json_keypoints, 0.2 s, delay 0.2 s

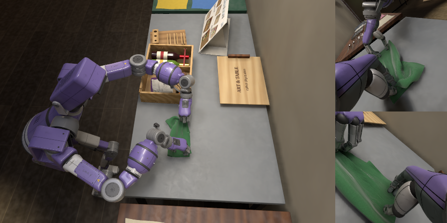R 615 -58 16, 2 0 -100, 99 16 2, 30, tips 14 24 124, 21 69 126, 3 69 125, -12 70 122. L 620 130 24, 0 -3 -100, 1 100 -3, 0, tips 15 -39 124, 21 -54 126, 4 -54 125, -13 -52 122. Base. Camera 656 -617 1202, -9 56 -83, 99 9 -4
{"right": {"points": [613.3, -58.7, 136.0, 590.5, -62.5, 15.6, 639.9, -54.4, 16.4], "thumb": [14.3, 24.2, 124.2], "index": [21.2, 69.0, 125.7], "middle": [3.5, 69.5, 125.2], "ring": [-12.4, 69.9, 121.8]}, "left": {"points": [620.1, 134.0, 143.5, 619.8, 140.0, 23.2, 619.6, 119.7, 23.9], "thumb": [14.7, -38.8, 124.4], "index": [21.1, -54.1, 126.3], "middle": [3.7, -54.1, 125.0], "ring": [-12.8, -52.4, 121.7]}, "base": [0.0, 0.0, 0.000]}

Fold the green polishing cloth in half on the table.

{"right": {"points": [613.4, -59.5, 134.3, 589.5, -63.8, 13.9, 640.7, -55.4, 14.7], "thumb": [12.0, 22.7, 124.4], "middle": [4.5, 69.5, 125.2], "ring": [-12.4, 70.0, 121.7]}, "left": {"points": [620.2, 134.4, 143.1, 620.0, 148.3, 22.5, 619.7, 111.9, 23.8], "thumb": [14.8, -31.0, 123.9], "index": [20.9, -62.2, 124.7], "middle": [3.8, -62.3, 125.2], "ring": [-12.8, -62.5, 121.7]}}
